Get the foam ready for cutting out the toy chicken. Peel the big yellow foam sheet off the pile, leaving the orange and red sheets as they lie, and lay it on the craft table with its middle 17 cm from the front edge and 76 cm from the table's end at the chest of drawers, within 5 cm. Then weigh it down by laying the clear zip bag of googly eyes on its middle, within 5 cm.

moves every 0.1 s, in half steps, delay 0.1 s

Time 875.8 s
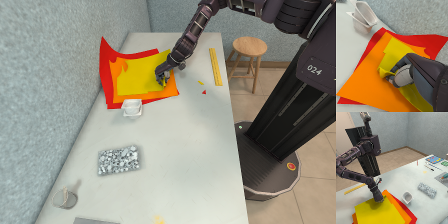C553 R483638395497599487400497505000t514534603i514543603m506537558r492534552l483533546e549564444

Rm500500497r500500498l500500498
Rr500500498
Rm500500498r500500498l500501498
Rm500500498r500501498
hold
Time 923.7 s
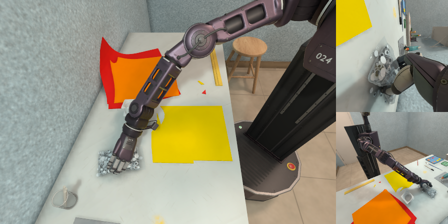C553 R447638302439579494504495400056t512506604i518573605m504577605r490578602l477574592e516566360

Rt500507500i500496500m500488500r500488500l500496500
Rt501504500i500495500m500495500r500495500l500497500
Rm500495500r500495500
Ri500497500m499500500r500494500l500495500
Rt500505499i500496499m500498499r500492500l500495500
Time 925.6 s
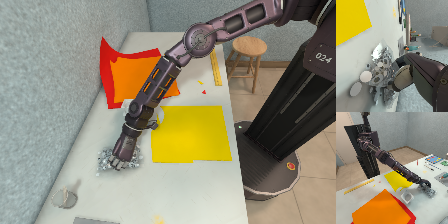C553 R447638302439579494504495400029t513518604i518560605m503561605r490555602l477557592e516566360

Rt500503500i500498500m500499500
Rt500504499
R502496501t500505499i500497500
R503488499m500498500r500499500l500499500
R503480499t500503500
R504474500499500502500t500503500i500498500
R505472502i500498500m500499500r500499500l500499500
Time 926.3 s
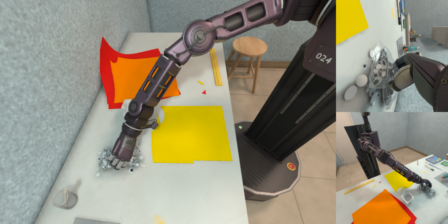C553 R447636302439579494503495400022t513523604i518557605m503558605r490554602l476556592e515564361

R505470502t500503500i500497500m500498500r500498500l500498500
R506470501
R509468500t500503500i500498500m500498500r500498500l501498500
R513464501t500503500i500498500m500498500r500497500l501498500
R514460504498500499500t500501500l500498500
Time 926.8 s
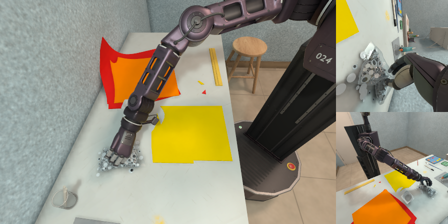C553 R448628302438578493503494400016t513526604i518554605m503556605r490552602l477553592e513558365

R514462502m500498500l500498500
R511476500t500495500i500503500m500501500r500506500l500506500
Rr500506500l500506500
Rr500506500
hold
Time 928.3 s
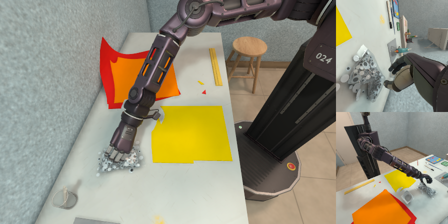C553 R450623302439579493504494400031t513517604i518562605m503562605r490562602l476564592e512551369

Rt500489500r500511500
Rl501503499
hold
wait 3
R502512501
R501528503
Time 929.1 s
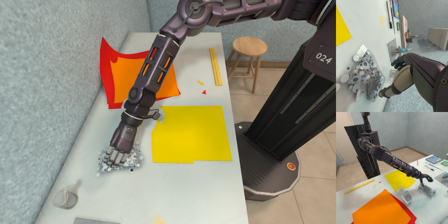C553 R450623302439579493504494400070t513498604i518580605m503581605r490581603l477581589e512552369

R501538503
R501538503
R501538503502500501500
R501534503
R502520501
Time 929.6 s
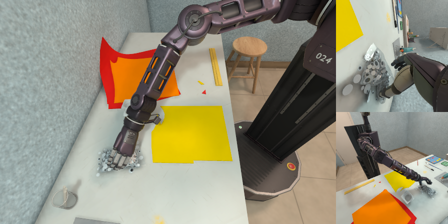C553 R450632303439579493504494400070t513498604i518580605m503581605r490581603l477581589e514561367

R502506501
hold
hold
Rt500506500i500494500m500495500r500496500l500496502
hold
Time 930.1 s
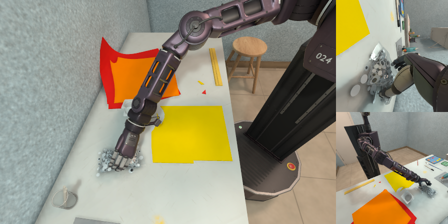C553 R450634303439579493504494400070t513498604i518580605m503581605r490581603l477581589e514562367

Rt500506500m500495500l500496502
Rt500506500i500495500m500495500r500496500l500496501
Rt500506500i500494500m500495500l500495501
Rt500506500m500495500r500496500l500495500
Rt500505500i500495500m500495500r500496500l500498499
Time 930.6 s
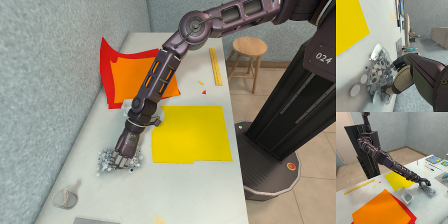C553 R450634303439579493504494400051t513507604i518571605m503572605r490574603l477572593e514562367

Rt500505500i500495500m500495500r500496500
Rt500504500i500495500m500495500r500496500
Rt500504500i500495500m500495500r500495500l499498499
Rt500504500i500495500m500495500r500495500l500495500
Rt500504500i500495500m500495500r500495500l500494500
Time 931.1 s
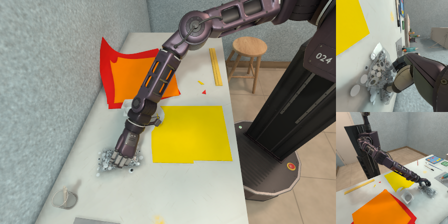C553 R450634303439579493504494400038t513514604i518564605m503565605r490568603l477569591e514562367

Rt500504500i500495500m500495500r500495500l500494500
Ri500495500m500495500r500494500l500494500
Rt500503500i500495500m500495500r500494500l500495500
Rt500503500i500495500m500495500r500494500l500494500
Rt500498500i500495500m500495500r500494500l500495500
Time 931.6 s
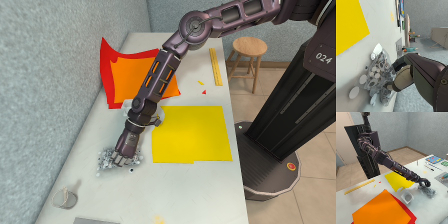C553 R450634303439579493504494400026t513518604i518557605m504557605r490560603l477560591e514562367

Rt500498500i500495500m500495500r500494500l500495500
Ri500494500m500495500r500494500l500495500
Ri500494500m500495500r500494499l500495500
Ri500494500m500495500r500494499l500495500
Ri500493499m500495500r500494500l500495500
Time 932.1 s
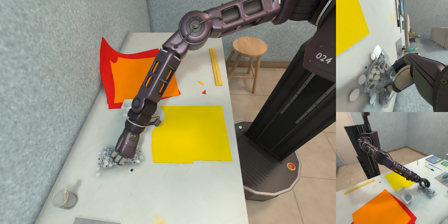C553 R450634303439579493504494400020t513516604i518549606m504549605r490550602l477551592e514562367

Ri500493499m500495500l500495500
Ri500493499m500495500r500495500l500495500
Ri500494499m500495500r500494500l500495500
Ri500494499m500495500l501495500
Ri500495498m500495500r500495500l501495500
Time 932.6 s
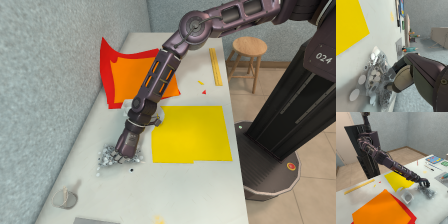C553 R450634303439579493504494400015t512515605i518543606m504542605r490542603l476545592e514562367

Rt500509499i499497499m500499499
Rt501513499i499496499m500499499
Rt501514499i499497499m500499499l500499500
Ri500495498
Rt501511498m500497499
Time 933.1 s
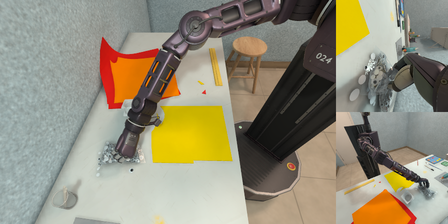C553 R450634303439579493504494400011t512518605i518543606m503541606r490539602l477540592e514562367

Rt501511498i500493497m500496499
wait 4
Rt501511498
hold
hold
hold
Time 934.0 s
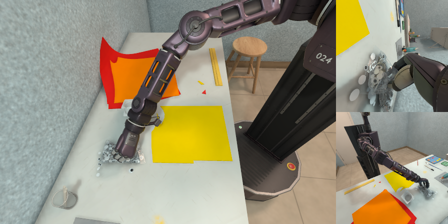C553 R450634303439579493504494400008t512519605i519542605m503539606r490539602l477540592e514562367

hold
R503488499
R503478499
R502472501
R504472500i499496499
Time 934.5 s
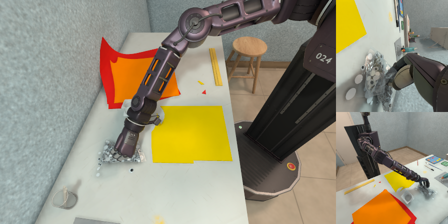C553 R450632303439579494503494400000t512525604i518539604m503538605r490539602l477540592e513560367

R504472500
R504470500
R506468501t501505499m500498499
R508462501
R511460500
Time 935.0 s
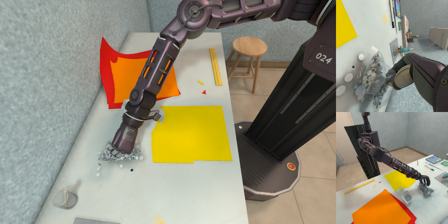C553 R450625303439579493504494400000t512526604i518538604m503537605r490539602l477540592e512554370

R513460501
R513462501
R513466501
R509476500
hold
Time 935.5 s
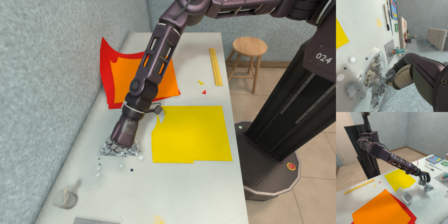C553 R453616304438579493504494400000t513526604i518538604m503537604r490539602l477540592e512545373

hold
hold
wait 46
R526496505499498497500
R552494510501496494500
R572492515501494492500
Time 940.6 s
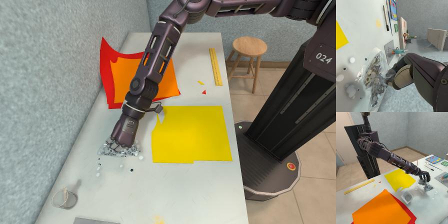C553 R454616304439579493504494400000t513526604i518538604m503537605r490539602l477540592e512544374

R579492515501494492500
R580494516502494490500
R580494516500494489500
R582496517501494487500
R581496521500494489500
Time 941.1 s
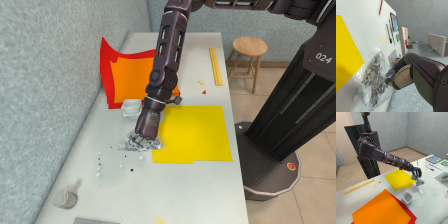C553 R472614308445583491508495400000t513526604i518538604m503537605r490539602l477540592e513541387

R579498524503494488500
R578498526503494488500
R575500529504494486500
R574502531504494486500
R570506534502492486500
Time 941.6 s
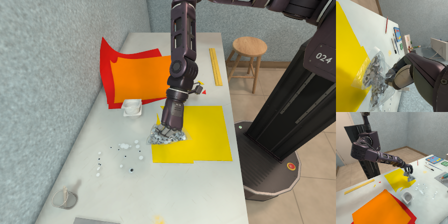C553 R492614314454588490513495401000t513526604i518538604m503537605r490539602l477540592e515540397

R565512531502492486500
R552518525503494488500
R542522519504496491500
R531524514m501499500e504528520
R526526511e504536520
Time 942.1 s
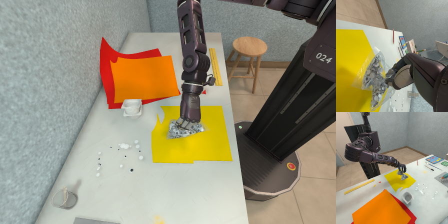C553 R506617321464593490518496402000t513526604i518538604m503537605r490539602l477540592e517540404

R521530512e504538520
R520532509e502536514
R516534507
R513534506
R511534505
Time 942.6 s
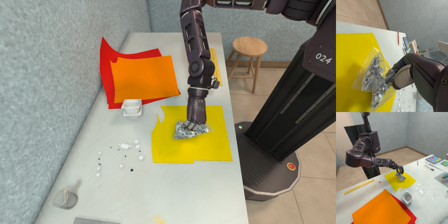C553 R511625324465593490518496402000t513526604i518538604m504538605r490539602l477540592e517549407

R509530504
R506518501
R504508500
hold
hold
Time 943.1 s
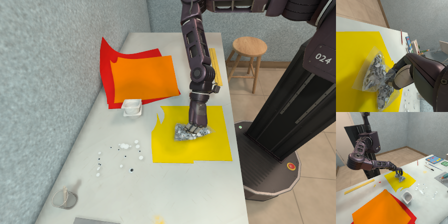C553 R513631325465593490518496402000t513526604i518538604m504538605r490539602l477540592e518554407

Rt500505499
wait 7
Rt500504499i499499499m500501499r499502500l499502501
Rt500496500i500511502m499513501r498513502l497512502
Rt500486501i501524503m499525502r499528502l498523502
Rt500482501i500529502m500533502r499529500l501528500
Ri500524500m500522499r501520498l503520498
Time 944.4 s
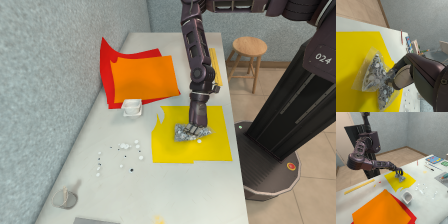C553 R513631325465593490518496402020t513519605i518550607m503554607r488557605l474556594e518554407

Ri499516498r502509498l502511498
Ri500507498l501505498
hold
hold
hold
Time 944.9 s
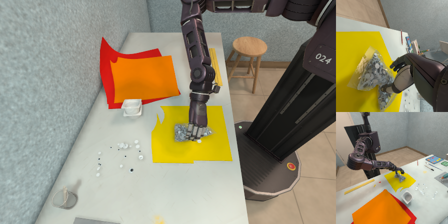C553 R513631325465593490518496402049t513508605i518570606m503570605r490571602l477572592e518554407

R501492498t500489500i500511500m500511500r500511500l501506499
R501476498t500481498i500519499m500519500r500517500l500513495
R500464500
R500458500r500509499l500508496
R501458498r500505499l499506497
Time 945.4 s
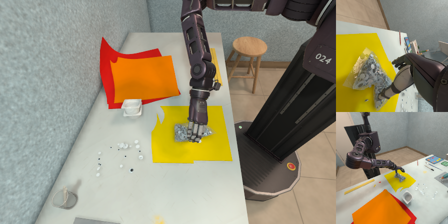C553 R513626325465593490518496402080t513491604i518588605m503588605r490586603l477583589e518552408

R502458496t500499500
R500456496501502498500
R498450495499508497500
R497442492500514496500
R495428487501520494500
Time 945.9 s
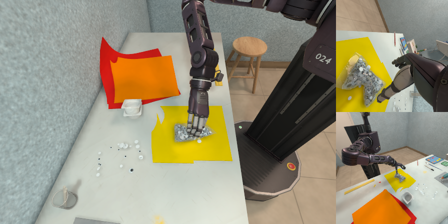C553 R512615324466594491514496401080t513489603i518588605m503589605r490590602l476588586e519545410

R493420486501522494500
R493426486500520496500
R496444489502514496500
R501472494501508498500
hold
